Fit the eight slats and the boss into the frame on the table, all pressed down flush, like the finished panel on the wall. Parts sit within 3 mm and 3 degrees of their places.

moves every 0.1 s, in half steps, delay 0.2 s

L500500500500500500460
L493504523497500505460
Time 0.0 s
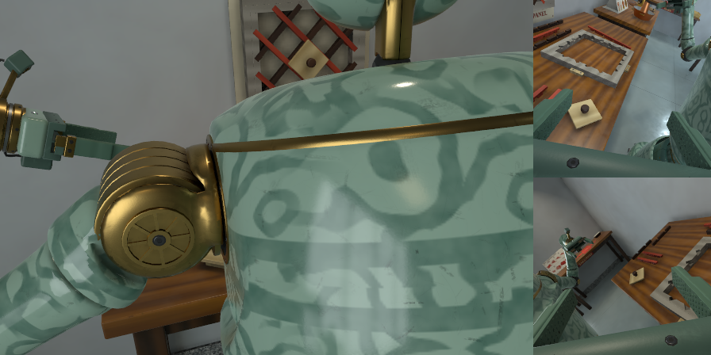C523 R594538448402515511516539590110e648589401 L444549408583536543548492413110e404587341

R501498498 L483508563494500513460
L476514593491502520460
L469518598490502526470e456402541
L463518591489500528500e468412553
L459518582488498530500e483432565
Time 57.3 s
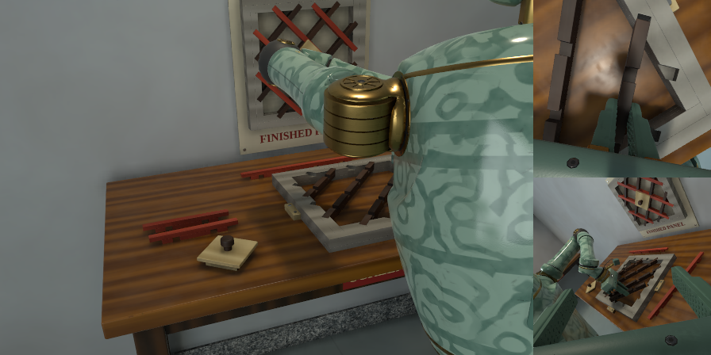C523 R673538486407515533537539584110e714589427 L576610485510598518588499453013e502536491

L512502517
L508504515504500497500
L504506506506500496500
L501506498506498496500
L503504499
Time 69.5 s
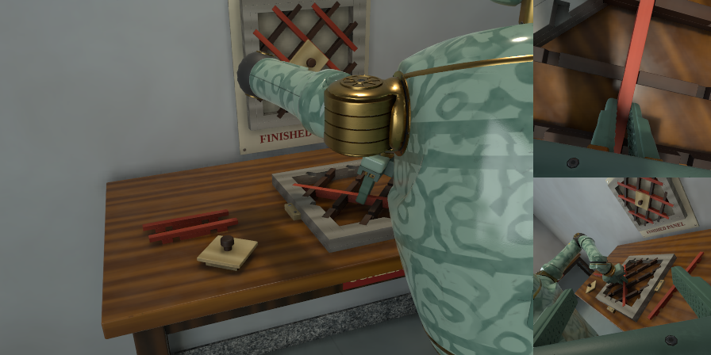C523 R673538486407515533537539584110e714589427 L545615492473595514546500589013e491540486

hold
L501502498501500498527
hold
hold
hold
L501488498
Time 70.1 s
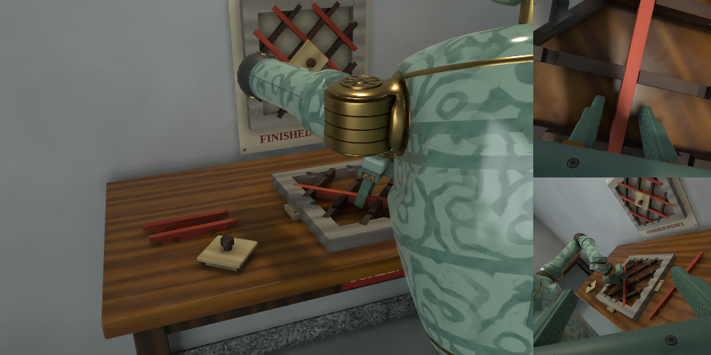C523 R673538486407515533537540584110e714589427 L545615492474595515546499589040e491541486

L500466500
L500444500
L500428500
L498428499
L498436499
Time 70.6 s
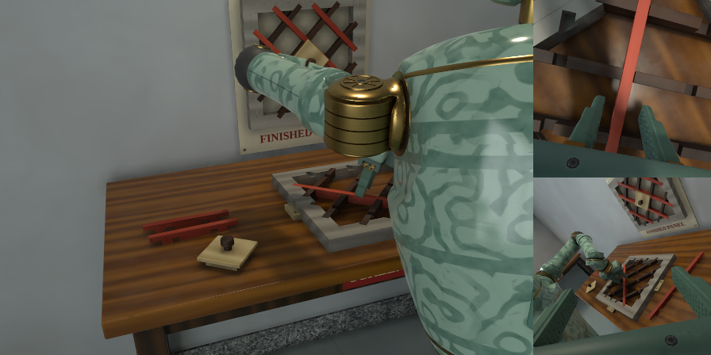C523 R673538486407515533537539584110e714589427 L545605492474595515546499589040e490535485

L500456500
L501480498
hold
hold
hold
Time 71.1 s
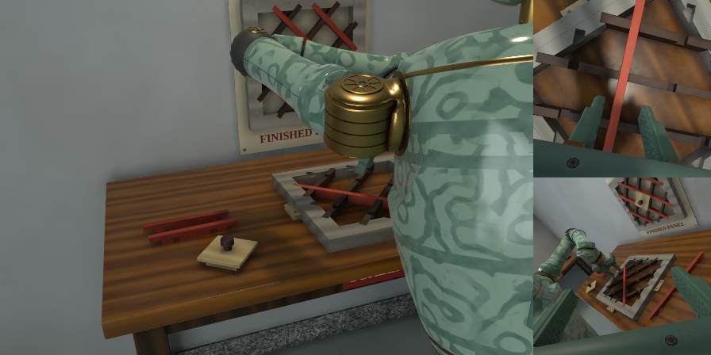C523 R673538486407515533537540584110e714589427 L545596492474595515546499589040e489529483

B499498501
B495491503
B489482506
B483473509
B478467512
B476463513
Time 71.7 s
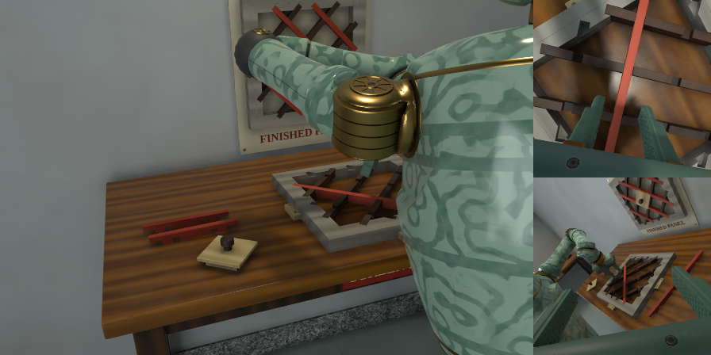C523 R678538484406515532535539585110e720589425 L550596487474595514545499589040e494529478

B476461514
B477463513
B479467512
B484474509
B489482506
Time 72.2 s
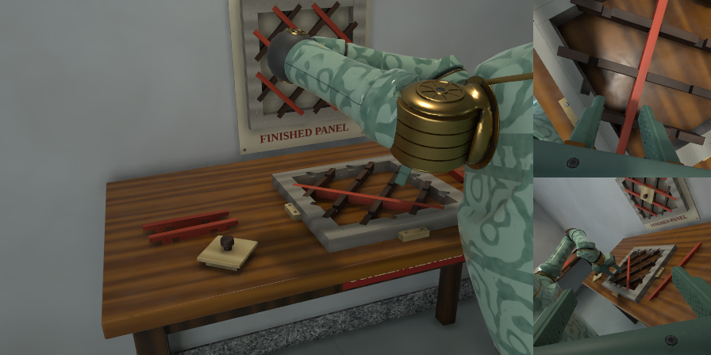C523 R693538476405515527531539586110e737589420 L565596473473595513541499591040e509529461

hold
L497500501
hold
hold
hold
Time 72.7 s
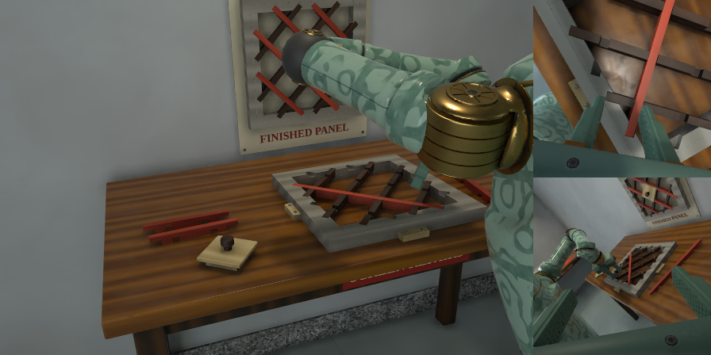C523 R696538475405515526530539587110e741589419 L568596471473595513540499592040e513529458

hold
hold
L523496517500514500500
L546492538502530501500
L567490554501544503500
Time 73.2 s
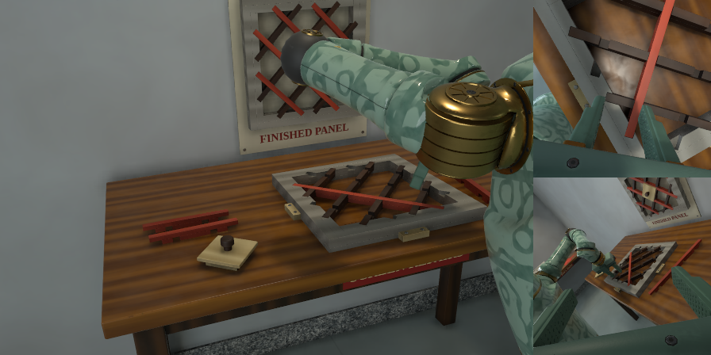C523 R696538474405515526530539587110e741589419 L570596472473595514543499590040e514529459

L575488562501550503500
L581488567502554501500
L583488568502554501500
L584488566502556501500
L584486566504556500500
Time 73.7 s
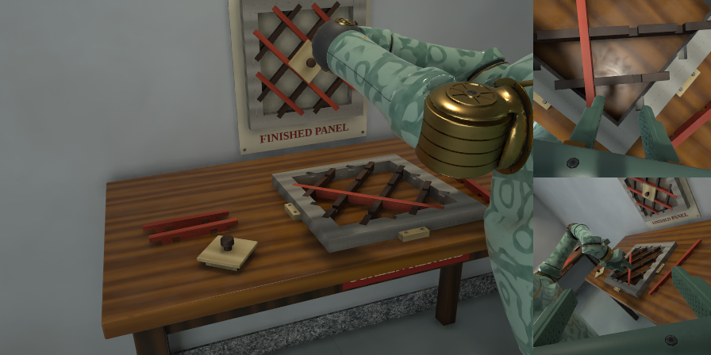C523 R696538474405515526530539587110e741589419 L589593488480595524577500564040e530525466

L584486566504554500500
L581488563503554499500
L572490554503546499500
L555492542503536499500
L531494524503522499500
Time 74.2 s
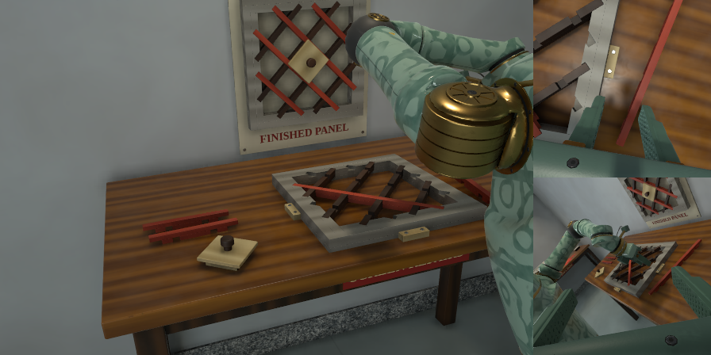C523 R696538475405515526530539587110e741589419 L610590504493594533598500522040e545525470

hold
L500498500
L500498500
hold
L499502502
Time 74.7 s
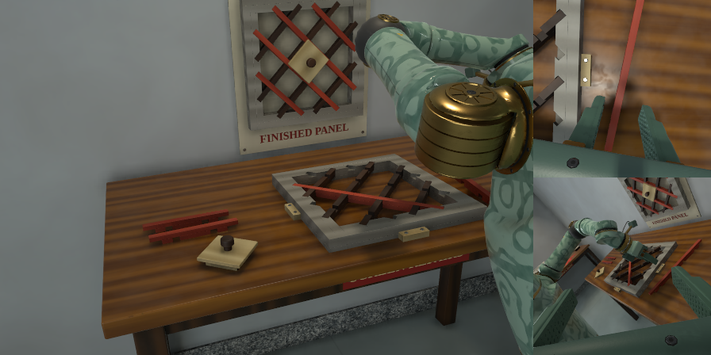C523 R696538474405515526530539587110e741589419 L614590507496594534599500512040e547525471

L497524516
L495548533
L494568546
L493576552
L494578555
L495576553
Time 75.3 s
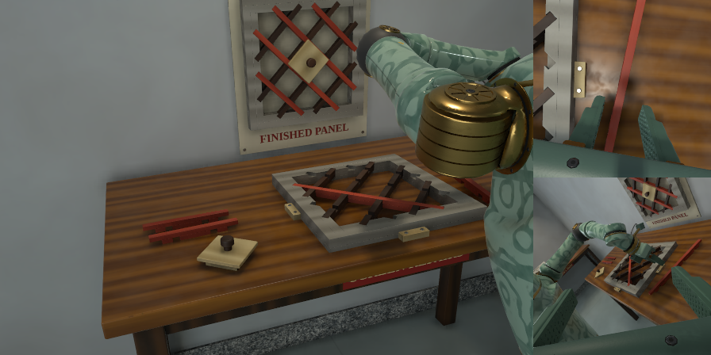C523 R696538475405515526530540587110e741589419 L614600514496594534599500513040e549535473

L495564544
L495548533
L496524518
hold
L500498500
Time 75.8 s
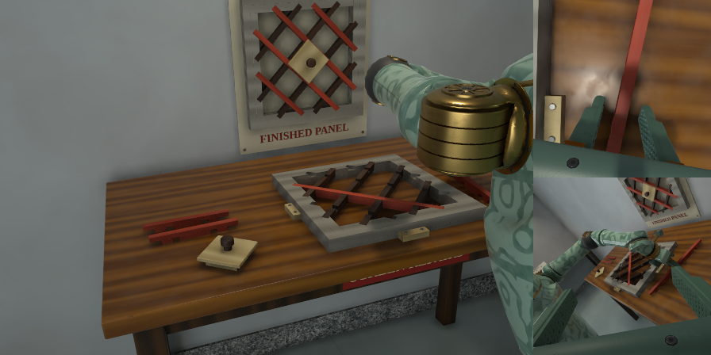C523 R696538475405515526530539587110e741589419 L612617526496594534599500513040e553546474

L501500498500500500460
hold
hold
hold
hold
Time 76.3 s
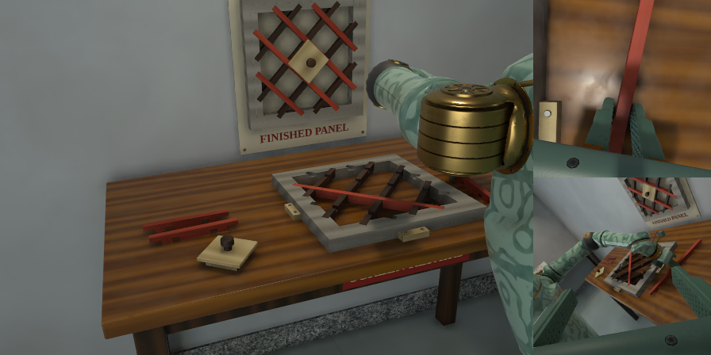C523 R696538475405515526530539587110e741589419 L612617526496594534599500513013e553546474

hold
L500468500
L498436499500498500500
L483418494500490500500
L464426487500480500500
L432450481500466500500
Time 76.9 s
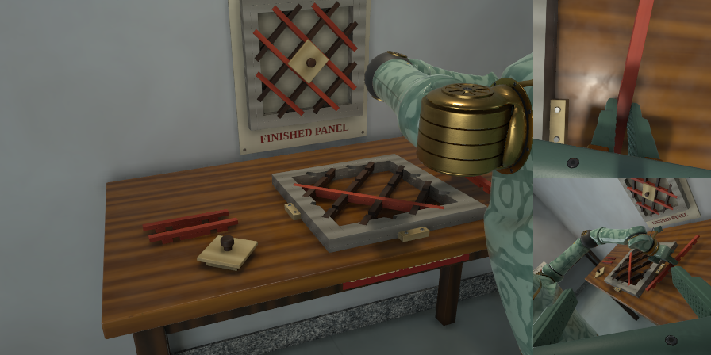C523 R697538474405515526530539587110e741589419 L611607526495594534599499515013e552539473

L405476472500454500500
L387496467500446500500
L384504465499446502500
L384508465497446501500
L386508466498446499500
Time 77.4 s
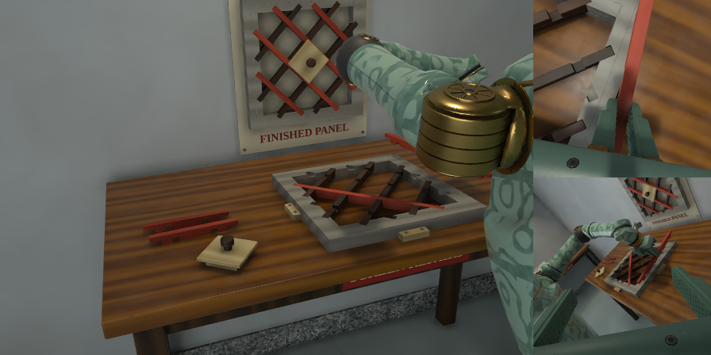C523 R696538474405515526530540587110e741589419 L588601519483594530585499552013e535533469

L387508464500446500500
L390508466499448502500
L406508469499454502500
L430506475499466502500
L460502486499480502500
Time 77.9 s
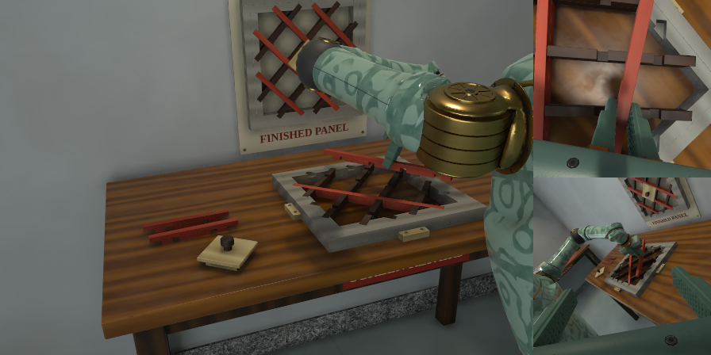C523 R696538474405515526530539587110e741589419 L560603511472594519554499584013e517533461

hold
hold
hold
L502516501501502498500
L502532501500502496500
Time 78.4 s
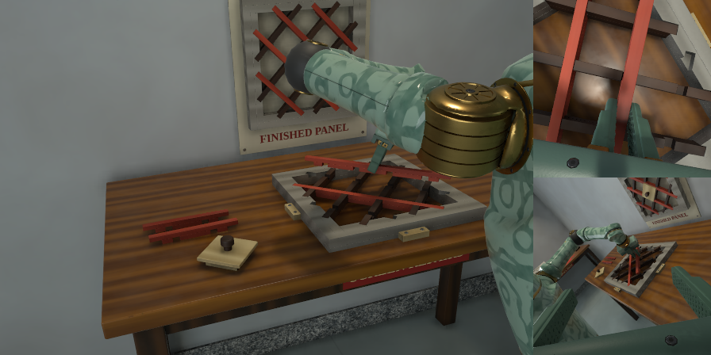C523 R696538475405515526530539587110e741589419 L555603509470594516546500589013e514533460

L499534502
L497522501
L499512497
L503506495
L504504495
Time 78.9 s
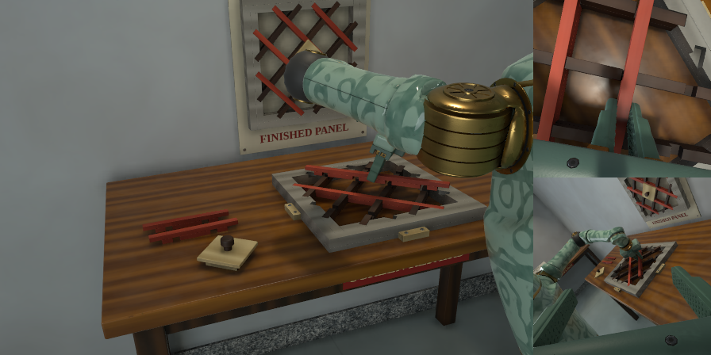C523 R696538474405515526530539587110e741589419 L555610510472595516547499588013e514538460

L504506500
L503508504
L501508503e508500506
L496506503
L496504500
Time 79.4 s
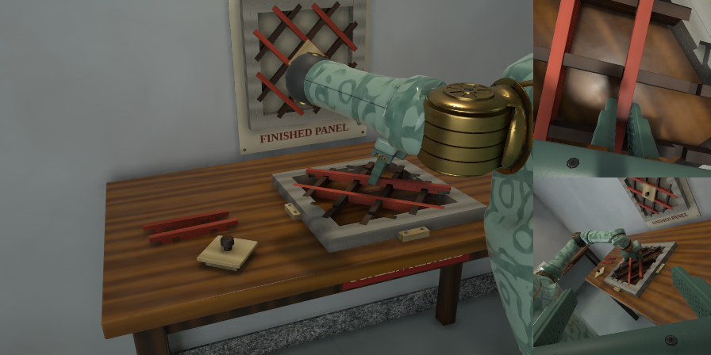C523 R696538474405515526530540587110e741589419 L555612510471595516546499589013e515538461

L497504496
L501504494
L502504496
L505504498
L504506502
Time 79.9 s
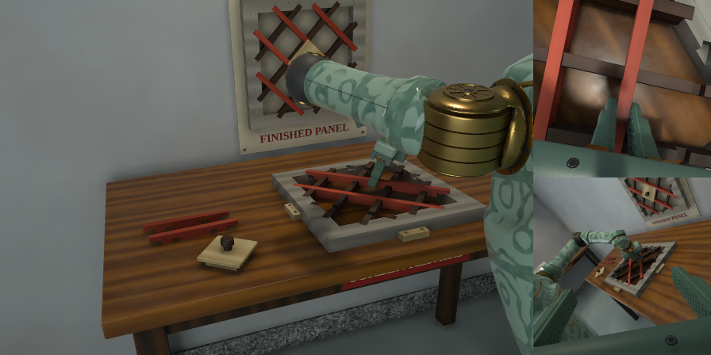C523 R696538474405515526530539587110e741589419 L555613510471594516547499589013e515539461

L503504504
L499502502
L497504501502500501500
L498506499
L501506498
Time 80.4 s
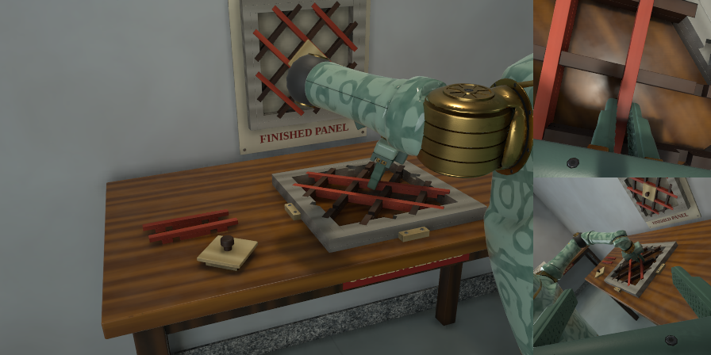C523 R696538474405515526530539587110e741589419 L555615510471594516546499589013e515540461

L501504498500500500500
hold
hold
L501504498500500500527
hold
hold
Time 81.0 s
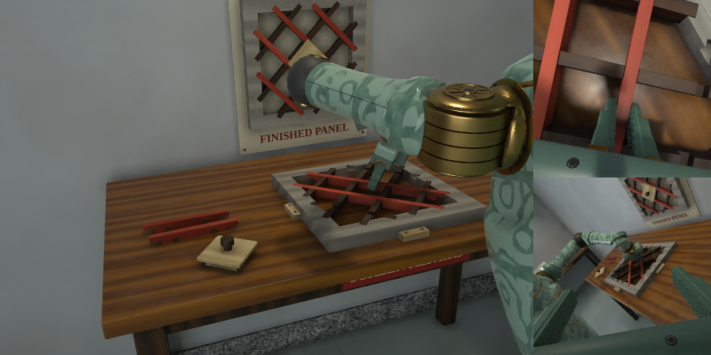C523 R696538474405515526530539587110e741589419 L555615510471594516546499589033e515540461

hold
L501480498500496500500
L499450497500490500500
L482430491500484500500
L454430480498482499500
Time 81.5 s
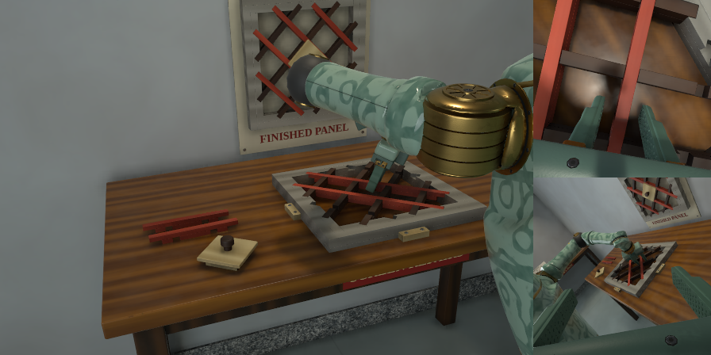C523 R696538475405515526530540587110e741589419 L555611510470594516543499590040e515538461

L427450467498478499500
L409474459498478499500
L402492455498478499500
L400498455500478500500
L402500455500478500500
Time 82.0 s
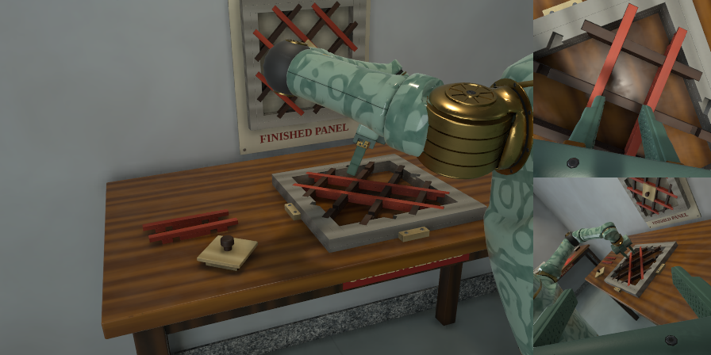C523 R696538474405515526530539587110e741589419 L536600502469595509526499597040e502532449

L401500457500478500500
L401500457498478499500
L399500456498478499500e459504427
L400500455500478500500
L402498455499478502500
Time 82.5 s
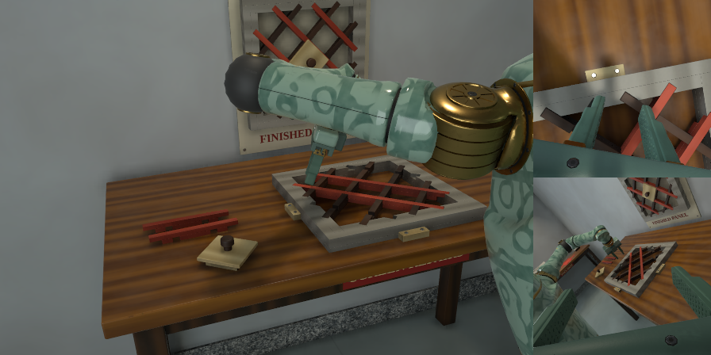C523 R696538475405515526530539587110e741589419 L510601491469595503507499600040e488534430

L402500455497478501500
L401500457500478500500
L401500457500478500500
L402498455500478500500
L402498455500478500500
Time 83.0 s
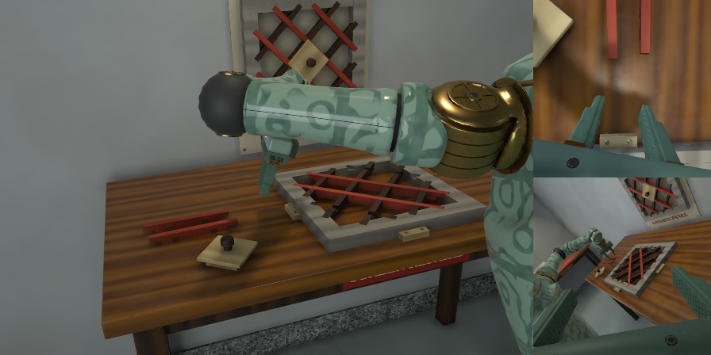C523 R696538474405515526530539587110e741589419 L484601480470595496487499599040e481539412

L401498457500478500500
L410498462499480502500
L427498467499484502500
L449500478499488502500
hold
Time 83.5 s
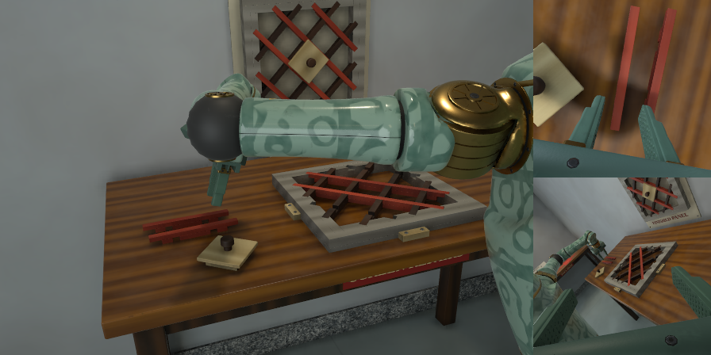C523 R696538474405515526530539587110e741589419 L461601469472595491469500595040e479543402

L495498497
hold
hold
hold
hold
L502500501
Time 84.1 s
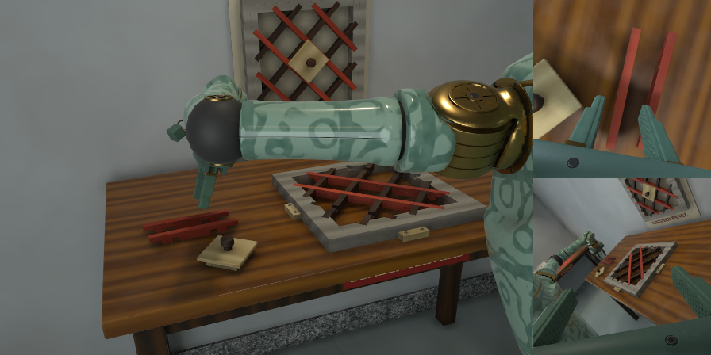C523 R696538474405515526530539587110e741589419 L457601468471595490467500594040e479543402

hold
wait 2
L495520497
L486542496
L480560495
L481564493
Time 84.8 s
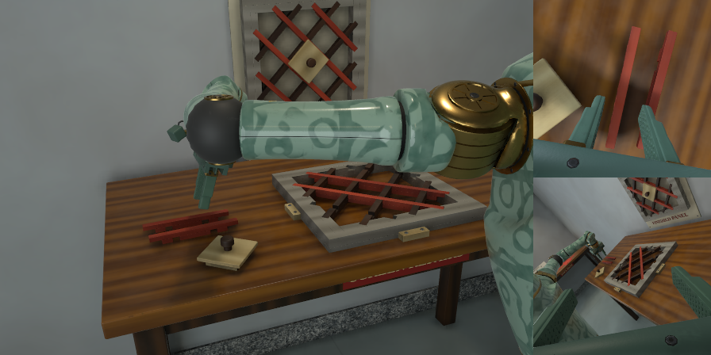C523 R696538474405515526530539587110e741589419 L457603468471595490467500594040e479543402

L485554495
L488540497
L495520497503500499500
hold
hold
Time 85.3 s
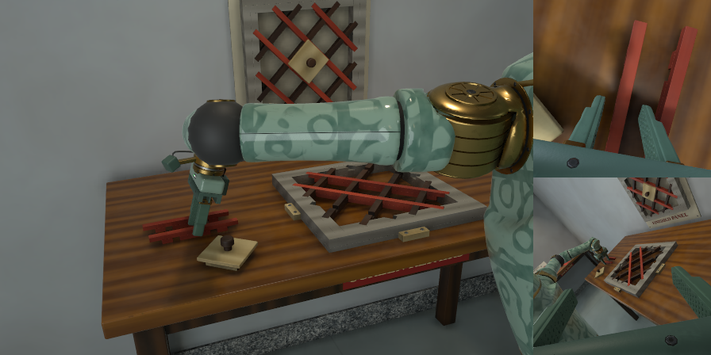C523 R696538474405515526530539587110e741589419 L453617467471595490466500594040e480545404

L500498500500500500460
L500500500
L500502500
hold
hold
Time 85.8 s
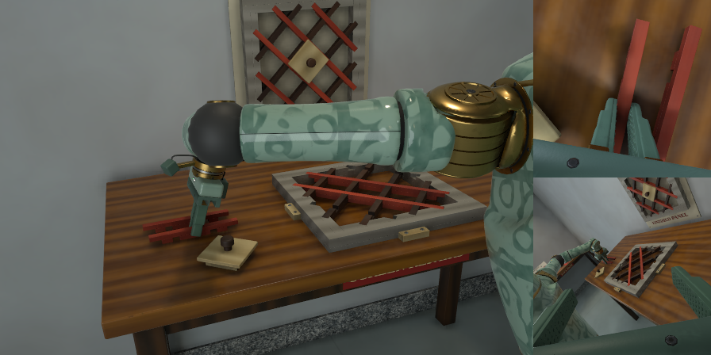C523 R696538474405515526530539587110e741589419 L453617467472595490466500594013e480545404

hold
L500470500
L504438500500502500500
L524418500500508500500
L549422503499516502500
L581448507500524500500
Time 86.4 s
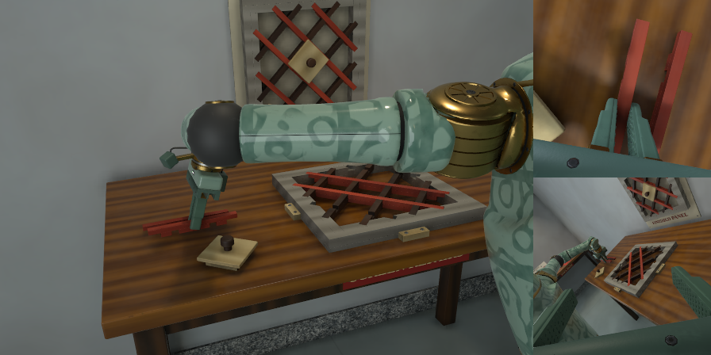C523 R696538475405515526530539587110e741589419 L453609467472595491468499595013e479544401

L601478510500528500500
L613498509498530499500
L616504508498532499500
L616506508499532497500
L616506508499532497500
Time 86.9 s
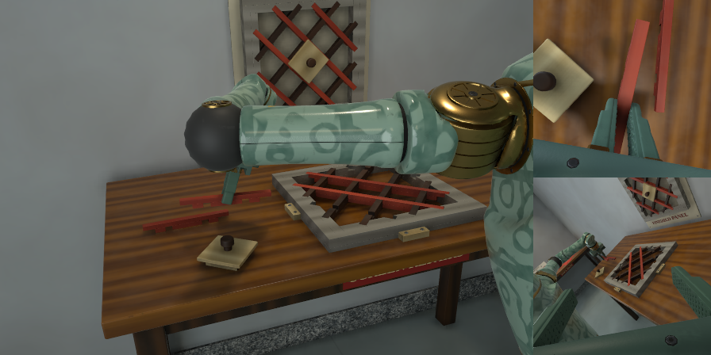C523 R696538474405515526530539587110e741589419 L477601469469595498490499599013e479544400

L617506509499532497500e504482544
L617506509501534498500e508476553
L617504511501534498500
L616506508498532499500
L616506508498532499500
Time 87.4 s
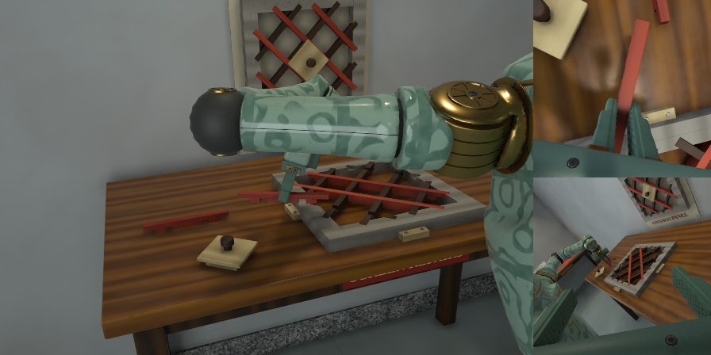C523 R696538474405515526530539587110e741589419 L506602472470595507519499598013e481540412

L614506508501532498500
L597506506501526498500
L573504504499520497500e526490557
L541502502499512497500e519488534
L515500501e509496513
